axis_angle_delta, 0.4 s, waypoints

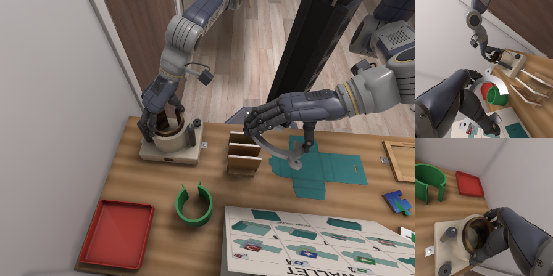R 554 -80 141, -1 0 -100, 100 -2 -1, 96, tips 15 -12 123, 23 106 124, 6 106 125, -10 40 66, -22 39 60. L 447 194 251, 44 -2 -90, -41 88 -22, 96, tips 15 23 118, 21 -110 122, 4 -110 124, -13 -106 123, -27 -101 104. Base. Camera 704 263 640, -33 -37 -86, -72 69 -2

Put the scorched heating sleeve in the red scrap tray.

right position: 0.0 0.0 0.0; rotation: -0.02 -0.97 0.25 0.1; gripper: 9.1; thumb: 0.0 0.9 0.2; index: 0.0 -1.0 0.2; middle: 0.0 -0.5 0.0; ring: 0.0 0.0 0.0; little: 0.0 0.0 0.0
left position: 0.0 0.0 0.0; thumb: -0.3 -1.0 0.3; index: -0.3 1.5 0.4; middle: 0.1 0.6 0.1; ring: 0.2 0.6 0.1; little: 0.0 -0.1 -0.1
base: 0.0 0.0 0.0
